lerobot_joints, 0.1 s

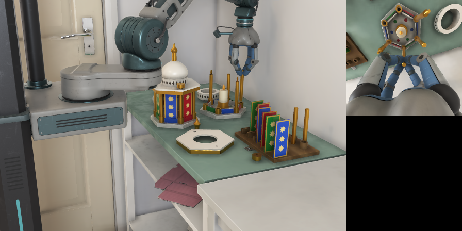R joints 24 -48 45 69 -1 67 0, 653 137 913, -1 0 -100, 90 43 0, 6, tips 0 -13 156, 12 0 157, 0 13 157, -13 0 157. Torso joints 582. Base. Camera -173 -1286 1304, 34 88 -33, 93 -37 -1
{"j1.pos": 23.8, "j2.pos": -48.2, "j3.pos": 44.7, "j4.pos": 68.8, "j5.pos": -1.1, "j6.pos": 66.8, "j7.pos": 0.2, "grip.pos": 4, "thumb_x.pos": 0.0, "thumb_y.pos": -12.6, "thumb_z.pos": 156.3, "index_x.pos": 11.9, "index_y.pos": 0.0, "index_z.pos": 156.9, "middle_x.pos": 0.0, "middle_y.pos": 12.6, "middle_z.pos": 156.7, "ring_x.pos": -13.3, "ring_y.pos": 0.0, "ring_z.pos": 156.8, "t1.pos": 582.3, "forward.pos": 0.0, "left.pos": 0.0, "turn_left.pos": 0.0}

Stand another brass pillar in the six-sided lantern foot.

{"j1.pos": 23.9, "j2.pos": -48.3, "j3.pos": 45.1, "j4.pos": 69.1, "j5.pos": -1.1, "j6.pos": 66.0, "j7.pos": 0.2, "grip.pos": 0, "thumb_x.pos": 0.0, "thumb_y.pos": 0.5, "thumb_z.pos": 149.2, "index_x.pos": -12.1, "index_y.pos": 0.0, "index_z.pos": 140.9, "middle_x.pos": 0.0, "middle_y.pos": -11.2, "middle_z.pos": 141.8, "ring_x.pos": 11.7, "ring_y.pos": 0.0, "ring_z.pos": 140.8, "t1.pos": 582.3, "forward.pos": 0.1, "left.pos": 0.0, "turn_left.pos": 0.0}
